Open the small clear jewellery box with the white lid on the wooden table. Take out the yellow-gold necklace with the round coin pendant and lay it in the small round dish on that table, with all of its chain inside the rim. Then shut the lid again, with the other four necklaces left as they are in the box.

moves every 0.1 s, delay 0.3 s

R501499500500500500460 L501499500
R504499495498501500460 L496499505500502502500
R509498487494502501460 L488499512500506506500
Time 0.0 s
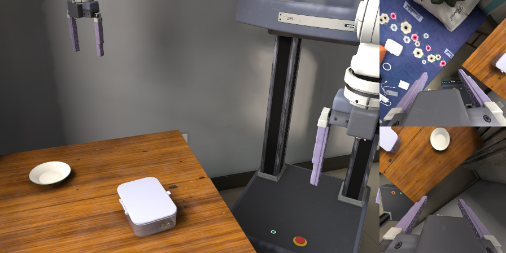C528 R427587527500600500411500546080e451525534 L560587367500600500411500546080e572525389

R513498480491503502460 L481498520500510510500
R515497477489504502460 L478497523499511511500
R516495475488505501460 L476496525498512512500
R518494473487505501460 L475494526498513513500
R519493472487505501460 L474493527497513514500
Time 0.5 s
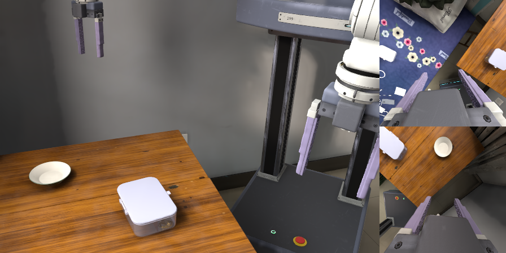C528 R431587521498600491413503549055e455525534 L554587372490600500417492555080e572525393

R519491471486505501500 L473491527496513514500
R518489470486505501500 L473490528496512513500
R519488470486504501500 L473489528496512513500
R519487470486504501500 L473487527495512514500
R519485471486505500500 L474486527494512514500
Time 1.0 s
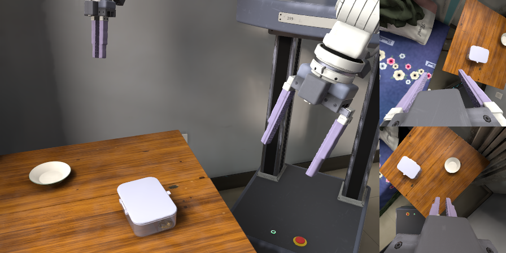C528 R440584506495595468418514555010e466525534 L540584386468595499435479573080e573525406

R519484471486505500500 L474485527494512513500
R519483470486504500500 L473484528493512513500
R519481470486504499500 L473482527492511514500
R519480471486504499500 L474481527492510514500
R519479471485504499500 L473480527492510514500
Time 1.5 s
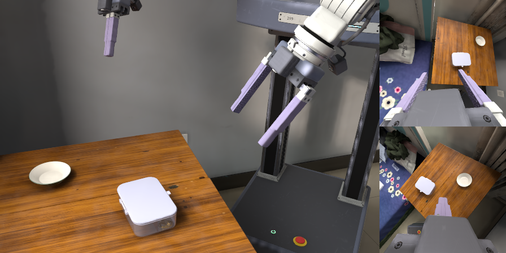C528 R450577491491584446422528556000e478525534 L526577400446584499458475587080e573525420

R518478471486503499500 L474479527491510513500
R518478471486503499500 L474478527490510513500
R517477473486503499500 L474478526490509513500
R517478475487503499500 L475478525491508513500
R515479477488502499500 L477478524491507512500
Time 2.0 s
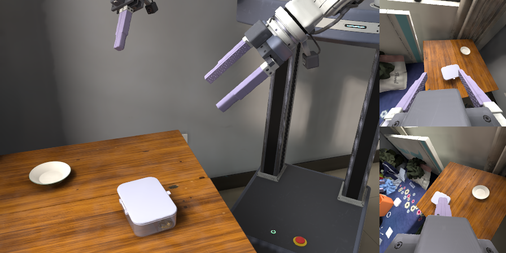C528 R460567475489568428427543552000e489525532 L511568414428569498481482597080e572525433

R514481479490502499500 L480480521492506511500
R512483482491502499500 L483482518493505509500
R509487487493501499500 L488487512495503506500
R504493494 L495493505498501503500
hold
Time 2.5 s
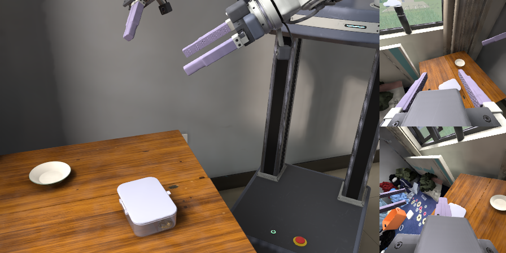C528 R468557463486552416430555546000e498525529 L499558426415553499496497600080e569525445

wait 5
L501499500
hold
hold
hold
R501502500 L501502500
R501506500e500507500 L501506500e500507500
R501511500e500512500 L500511500e500512500
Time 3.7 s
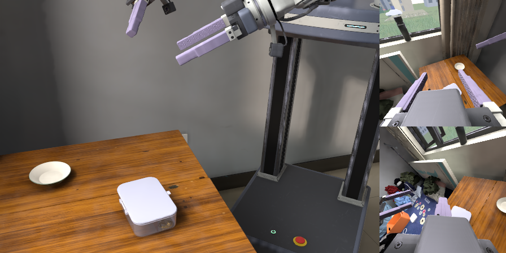C528 R470555461486549414431558544000e500525528 L496555428413549499498500600080e568525447

R500515500e500517500 L500515500e500517500
R500520500e500520499 L500520500e500520500
R500524500e500522499 L501524500e499522500
R501528500e500523498 L501528500e498523500
R501528499e500523498 L501528500e498523500
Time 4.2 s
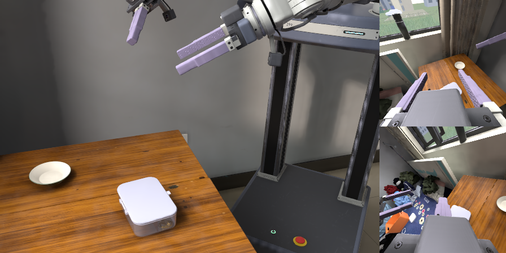C528 R470561461486549414431558544000e500529528 L496561428413549499498500600080e568529447

R501525500e500523499 L500525500e499523500
R500525500e500523500 L500525500e499523500
R500525500e500523500 L501524500e500523500
R501524500e500523500 L501524500e500523500
R501524500e500523500 L501524500e500523500
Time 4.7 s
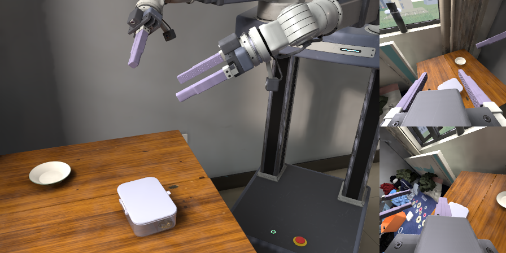C528 R470574461486550414431557544000e500541527 L496574428414550499498500600080e568541447

R501526500e500523499 L500526500e499523500
R500526500e499523499 L500526500e499523500
R500525500e500523500 L500525500e500523500
R500524500e500523500 L501524500e500523500
R501524500e500523500 L501524500e500523500
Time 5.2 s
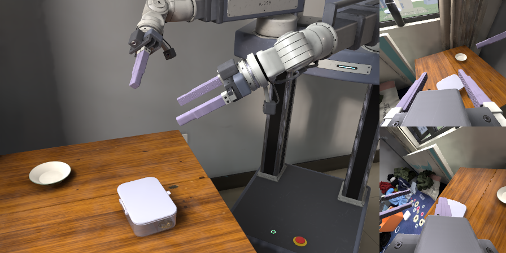C528 R470587461486550415431557545000e500554527 L496587428414551499498500600080e568554447

R501524500e500523500 L501524500e500523500
R501525500e500523500 L500524500e500523500
R500525500e500523499 L500525499e499523500
R500525500e500523499 L500525499e500523500
R500525500e500523500 L501525500e500523500
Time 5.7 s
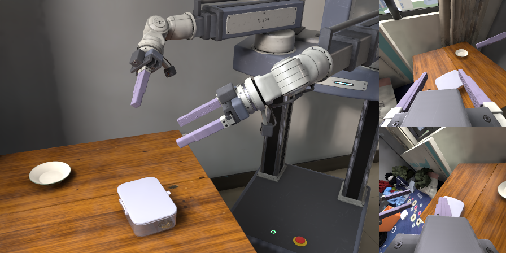C528 R470599461486550414431557544000e500566527 L496599428414550499498500600080e568566447

R501524500e500523500 L501524500e500523500
R501524500e500523500 L501524500e500523500
R501523500e500523500 L500523500e500523500
R500520500e500523501 L500520500e501523500
R500515500e500519501 L501515500e502519500
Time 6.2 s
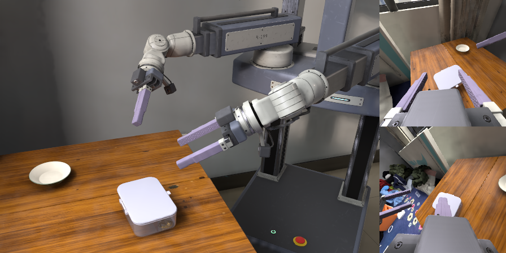C528 R470612461486550414431557544000e500579527 L496612428414551499498500600080e568579447

R500510500e500512501 L501510500e501512500
Re500505500 Le500505500
hold
hold
hold
